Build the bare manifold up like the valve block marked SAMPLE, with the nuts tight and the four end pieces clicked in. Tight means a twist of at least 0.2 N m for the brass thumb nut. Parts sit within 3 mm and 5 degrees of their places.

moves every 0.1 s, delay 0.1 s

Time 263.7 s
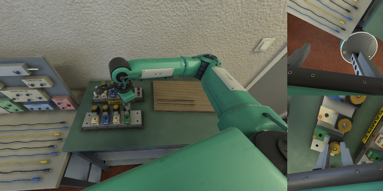C549 R476614332499600499445501584023e566572355 L365570270500600500594500534110e345540182 E480549

hold
R501499499500475500511
R501499499500450500500
R501499499500441500500
R502499500499441500500
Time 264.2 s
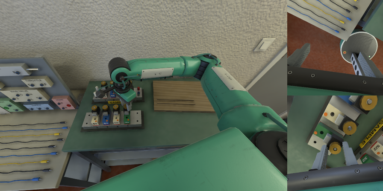C549 R476614332500600499428500569034e566572355 L365570270500600500594500534110e345540182 E480549

R502499500499440500500
R501500500500440501500e501493501
R501500499500440501500
R502499499500441501500
R501499499500441501500
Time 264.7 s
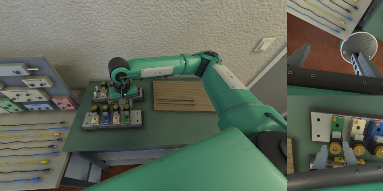C549 R476614332500600499406500466034e566569356 L365570270500600500594500534110e345540182 E480549

R501499499500440501500
R501499499500440500500
R501499499500441500500
R501500500500441501500
R502500500500440501500
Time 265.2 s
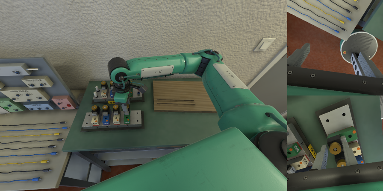C549 R476614332500600499500499400034e566567356 L365570270500600500594500534110e345540182 E480549

R502499499500440501500
R501499499500440500500
R501499500500440500500
R501499500500441500500
R501499499499441501500
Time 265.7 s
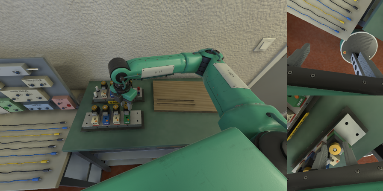C549 R476614332500600500590500457034e566567356 L365570270500600500594500534110e345540182 E480549

R501499499499440501500e499494500
R501499499500440501500
R501499500501441500500
R502500499500441500500
R502499499500440500500
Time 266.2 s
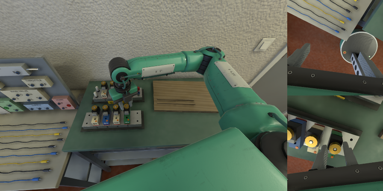C549 R476614332499600499579501561034e567565356 L365570270500600500594500534110e345540182 E480549

R501499500500440501500
R501499500500449501466
R501500499500490500500
R501500500500534499500
R501500500500556500500
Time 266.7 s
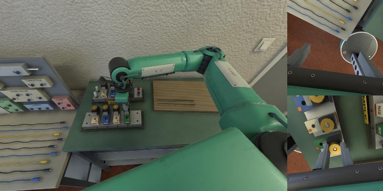C549 R476614332499600498504502600024e567564356 L365570270500600500594500534110e345540182 E480549

R501500500500560500500
R501500500500560499500e498500500
R502500500500560499500
R502500500500560500500
R502500500501560499500
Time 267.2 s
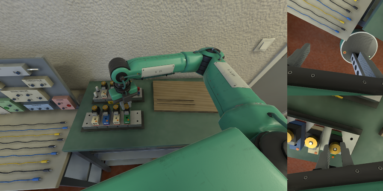C549 R476614332499600498592501538023e567566356 L365570270500600500594500534110e345540182 E480549

R502500500500560499500
R502500500500560499500e498501500
R502500500500560499500
R502500500500560499500
R502500500500560499500
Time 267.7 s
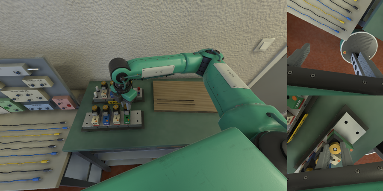C549 R476614332499600499575500433023e567567356 L365570270500600500594500534110e345540182 E480549

R502500500500559499500
R502500500500559499500e497501500
R502500500500560499500
R502500500500560499500
R502500500500560499500
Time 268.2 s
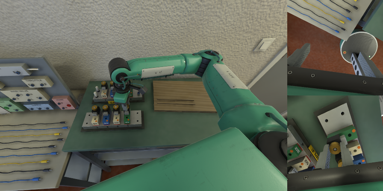C549 R476614332499600500484499401023e566568356 L365570270500600500594500534110e345540182 E480549

R502500500500560499500
R502500500500560499500e498501500
R502500499500560499500
R502500499500560499500
R502500499500559499500
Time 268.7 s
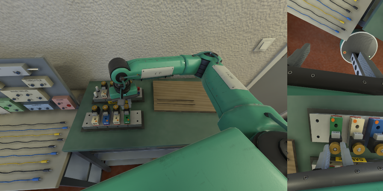C549 R476614332500600499404500471023e566570356 L365570270500600500594500534110e345540182 E480549

R502500499499559499500
R502500499499559499500
R502499499499551499511e499501500
R502499500500510499500
R501499500500466500500
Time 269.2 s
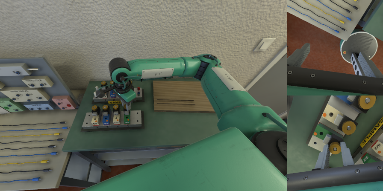C549 R476614332500600499437501577034e566572355 L365570270500600500594500534110e345540182 E480549

R501499499500444500500
R501500499500440500500
R501500499500440501500
R501499499499440501500
R502499499500440500500
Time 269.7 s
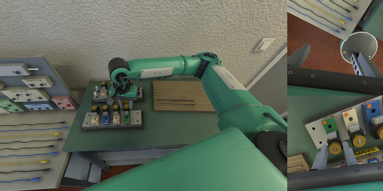C549 R476615332500600499400500499034e566570356 L365570270500600500594500534110e345540182 E480549

R501499500500441500500
R501499500500441501500
R501499500500440501500
R502499499500440501500
R501499499500441501500e499494500
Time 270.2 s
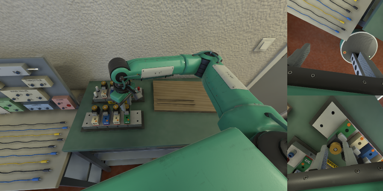C549 R476614332500600499447499415034e566569356 L365570270500600500594500534110e345540182 E480549

R501500499500441501500
R501500499500440500500
R501500500500440500500
R501499500500440501500
R502499499500441501500
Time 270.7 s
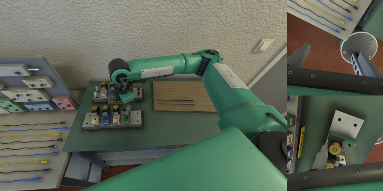C549 R476615332500600500562500422034e566567356 L365571270500600500594500534110e345541182 E480549

R502499499500441500500
R501499499500440500500
R501499499499440500500
R501499500499441500500
R501499500500441501500
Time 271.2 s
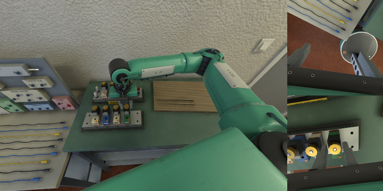C549 R476615332500600499598501522034e567566356 L365571270500600500594500534110e345541182 E480549

R501499499500440501500
R502500499500440501500
R501500499500440500500
R501499499500445500500
R501499500500465500500
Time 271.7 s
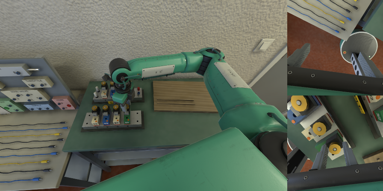C549 R476615332500600498523502597034e567566356 L365571270500600500594500534110e345541182 E480549

hold
hold
hold
R501499499500525500466e502498501
R501499499500550500500
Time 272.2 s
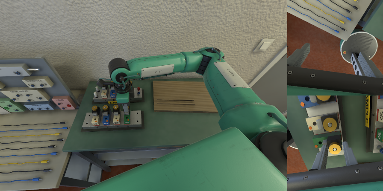C549 R476615332500600498493502600034e566565356 L365571270500600500594500534110e345541182 E480549

R502499499501559500500
R502499500501559500500
R502499500500560500500
R502499500500560499500
R502499500500560499500
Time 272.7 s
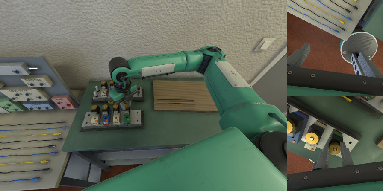C549 R476614332499600499575501567023e567564356 L365569270500600500594500534110e345539182 E480549

R502499500500560499500
R502499500500560499500
R502499500500560499500e499499500
R502499500500560499500
R502499500500560499500
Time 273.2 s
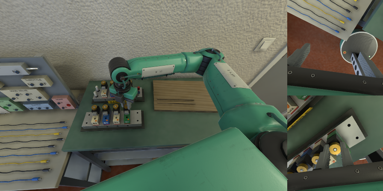C549 R476614332499600499592500462023e567566356 L365569270500600500594500534110e345539182 E480549

R502499500500560499500
R502499500500560499500
R502499500500560499500
R502499500500559499500
R502499500500559499500e498501500
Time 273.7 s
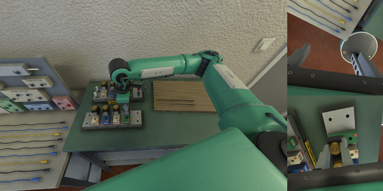C549 R476615332500600499495499400023e566569356 L365570270500600500594500534110e345540182 E480549

R502499500500560499500
R502499500500560499500
R502499500500560499500
R502499500500560499500
R502499500500560499500e499501500
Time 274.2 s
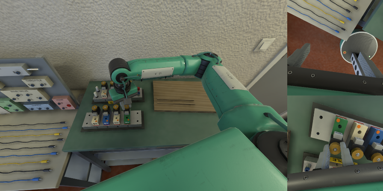C549 R476615332500600499408499461023e566570356 L365570270500600500594500534110e345540182 E480549

R502499500500560499500
R502499500500560499500
R502499500500559499500
R502499500500550499511
R502499500499509499500
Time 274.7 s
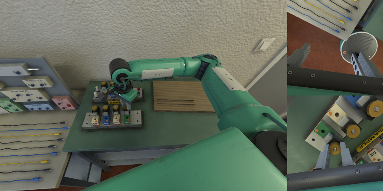C549 R476615332499600499424500565023e567573355 L365570270500600500594500534110e345540182 E480549

R501499499499466499500
R501499499500445500500
R501499499500440500500
R501499499500440501500e500493501
R501499499500440501500
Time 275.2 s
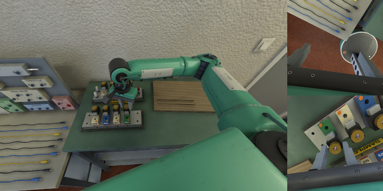C549 R476615332500600498402501521034e566572355 L365570270500600500594500534110e345540182 E480549

R502499499500440501500
R502500499500441501500
R501500500500441501500
R501499500500440500500
R501499499500440500500
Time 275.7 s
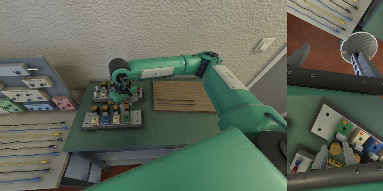C549 R476615332500600499438499422034e566569356 L365570270500600500594500534110e345540182 E480549

R501499499500440501500
R501499499500441501500
R501499500500441501500
R501499500500440501500
R502500499500440501500
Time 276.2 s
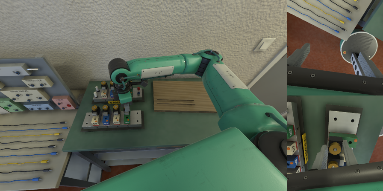C549 R476615332500600499543500410034e566568356 L365570270500600500594500534110e345540182 E480549

R502500499500441500500e499495500
R501499500500441500500
R501499500500440500500
R501500499500440500500
R501499499499441501500
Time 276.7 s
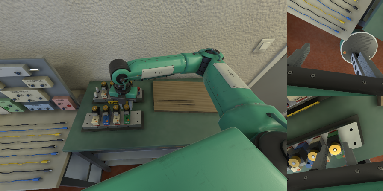C549 R476616332500600499599500488034e567567356 L365571270500600500594500534110e345541182 E480549

R501499499499441501500
R502499499500440501500
R502499499500440500500
R501499500500441500500
R501499500500449501466
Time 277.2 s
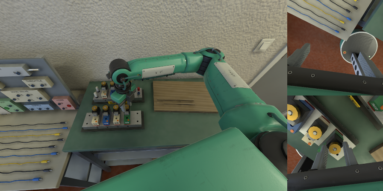C549 R476616332500600498545502589034e567566356 L365571270500600500594500534110e345541182 E480549

R501499499500490500500
R501499499501534500500
R501499500501555500500e499500500
R501499500500560500500
R501499500500560499500
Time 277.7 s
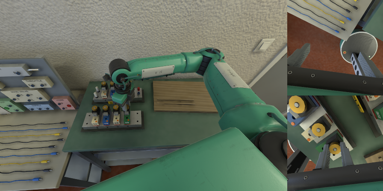C549 R476616332499600499538502592023e567566356 L365571270500600500594500534110e345541182 E480549

R501499500500560499500
R501499500500560500500
R502499500500560499500e498500500
R502499500500560499500
R502499500501560499500
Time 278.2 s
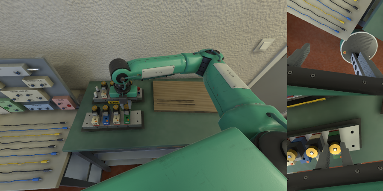C549 R476615332499600499600501506023e567567356 L365571270500600500594500534110e345540182 E480549

R502499500501560499500
R502499500500560499500
R502499500500559499500e498502500
R502499500500559499500
R502499500500560499500
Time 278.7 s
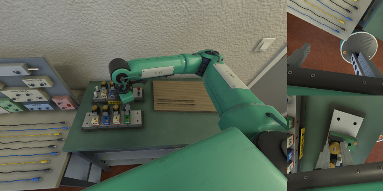C549 R476615332499600499539500408023e567568356 L365570270500600500594500534110e345540182 E480549

R502499500500560499500
R502499500500560499500e498502500
R502499500500558499500
R502499500500546499500
R502499499500532499500
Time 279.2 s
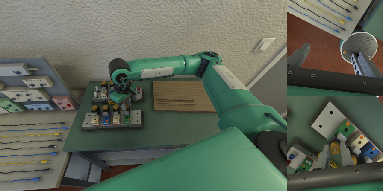C549 R476615332500600499435499424023e566570356 L365570270500600500594500534110e345540182 E480549

R502499499500525499500
R502499499500523499500
R502499499500523499500e500498501
R502499499500522499500
R502499499500522499500
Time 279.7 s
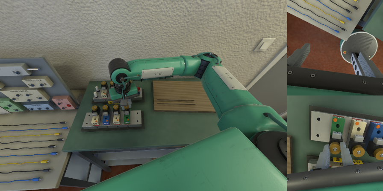C549 R476615332500600499406499466023e566570356 L365570270500600500594500534110e345540182 E480549

R502499499500523499500
R502499499500523499500
R502499499500521499500
R502499499500513499500
hold
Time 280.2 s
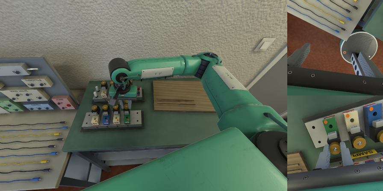C549 R476615332500600499400500503023e566570355 L365570270500600500594500534110e345540182 E480549

hold
R502499499500510500500
R502499499500519499500
R502499499500523499500
R502499499500523500500
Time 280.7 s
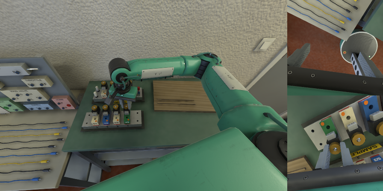C549 R476615332500600499402500519023e566571355 L365570270500600500594500534110e345540182 E480549

R501499499500494500500
hold
hold
hold
hold
R502499499500499500512
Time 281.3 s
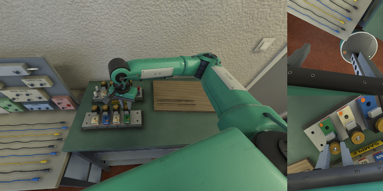C549 R476615332500600499404500527023e566571355 L365570270500600500594500534110e345540182 E480549

hold
hold
R501499500
R501497500
R501488500
R505480500
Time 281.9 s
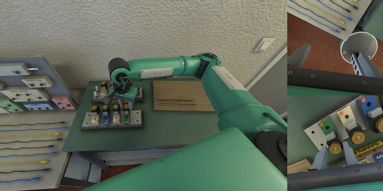C549 R476615332500600499404501526035e566571356 L365570270500600500594500534110e345540182 E480549

R515477501
R528479502500497500497
R544485504500489500500
R555492506500481500500
R558498506500473500500
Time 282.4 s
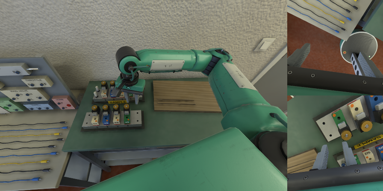C549 R485605333500600499403500522032e577566354 L365570270500600500594500534110e346540182 E480549

R556502506500467499500
R554505505500465499500
R553505505500465499500
R553505505500465499500
R553505505499465499500
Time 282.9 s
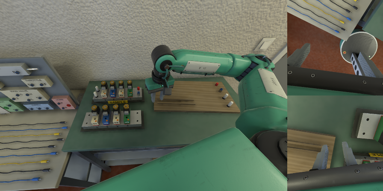C549 R517605337500600500408500462032e609566341 L365570270500600500594500534110e345540182 E480549

R553506506499465500500e551492457
R553506506500465500500
R553505505500465500500
R552505505499465499500
R552505505499465499500
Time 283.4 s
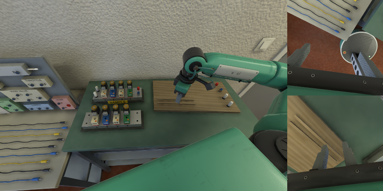C549 R545609341500600500450500413032e635562317 L365570270500600500594500534110e345540182 E480549

R552505506500465500500
R552505505500465500500
R552505505499464500500
R552505505499464500500
R552505506500465500500
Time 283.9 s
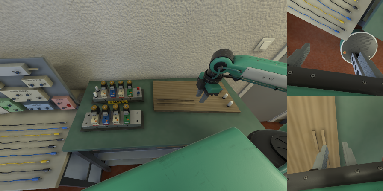C549 R573612344500600500513500401032e650556291 L365570270500600500594500534110e345540182 E480549

R552506506500465500500e508492465
R553506505499465500500e506493468
R554506506499467500500e505492471
R555507506500472500500e503493475
R554509506500482500500e502495480
